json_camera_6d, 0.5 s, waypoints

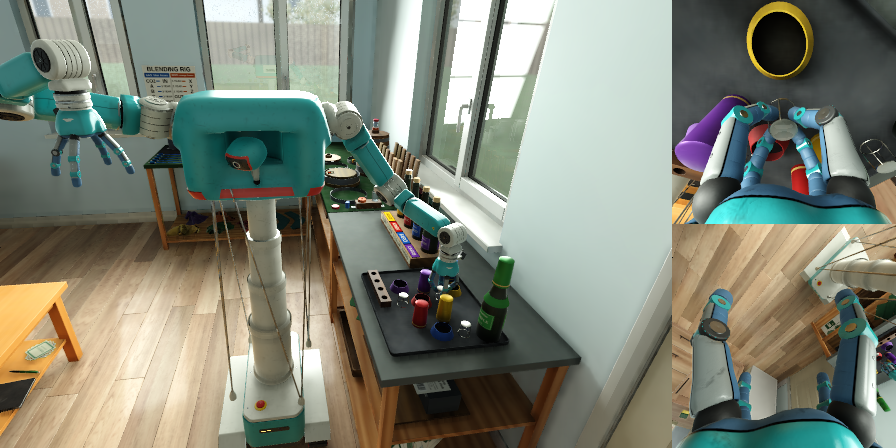R -515 -115 772, -2 90 44, 99 -5 14, 126, tips 0 -73 123, 72 0 123, 0 72 123, -72 0 123. L 363 225 1251, -2 89 45, 99 8 -10, 18, tips 0 15 122, 17 0 122, 0 -15 122, -18 0 122. Base. Camera 793, 2 -90 -44
{"right": {"position": [-0.515, -0.115, 0.772], "rotation": [-0.144, -0.438, 0.887, 0.989, -0.048, 0.137], "gripper": 0.126, "thumb": [0.000, -0.073, 0.123], "index": [0.072, 0.000, 0.123], "middle": [0.000, 0.072, 0.123], "ring": [-0.072, 0.000, 0.123]}, "left": {"position": [0.363, 0.225, 1.251], "rotation": [0.120, -0.447, 0.886, 0.992, 0.077, -0.096], "gripper": 0.018, "thumb": [0.000, 0.015, 0.122], "index": [0.017, 0.000, 0.122], "middle": [0.000, -0.015, 0.122], "ring": [-0.018, 0.000, 0.122]}, "base": [0.000, 0.000, 0.000]}

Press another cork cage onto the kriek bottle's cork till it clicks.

{"right": {"position": [-0.515, -0.115, 0.772], "rotation": [-0.144, -0.438, 0.887, 0.989, -0.048, 0.136], "gripper": 0.126, "thumb": [0.000, -0.073, 0.123], "index": [0.072, 0.000, 0.123], "middle": [0.000, 0.072, 0.123], "ring": [-0.072, 0.000, 0.123]}, "left": {"position": [0.362, 0.134, 1.235], "rotation": [0.127, -0.444, 0.887, 0.992, 0.079, -0.102], "gripper": 0.016, "thumb": [0.000, 0.015, 0.122], "index": [0.016, 0.000, 0.122], "middle": [0.000, -0.014, 0.122], "ring": [-0.016, 0.000, 0.122]}, "base": [0.000, 0.000, 0.000]}
